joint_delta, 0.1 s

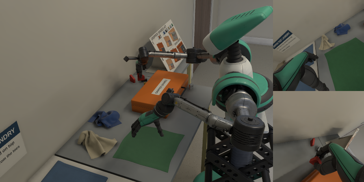R joints 68 44 -50 90 28 -111 90, 586 -341 916, -2 -1 -100, 37 -93 1, 9, tips 15 34 124, 24 58 125, 6 59 125, -10 42 56, -22 42 51. L joints 50 103 -35 139 76 -60 47, 413 301 982, 0 0 -100, -100 2 0, 96, tips 15 12 123, 21 -106 124, 4 -106 125, -13 -107 122, -28 -104 102. Torso joints 218. Base. Camera 183 1346 1838, 21 -83 -51, -98 -21 -6

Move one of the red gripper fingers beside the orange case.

R537490457527533458552491t501513496i499493498m500493497r500500500l500500500 L499500499500499502500500 B500500500
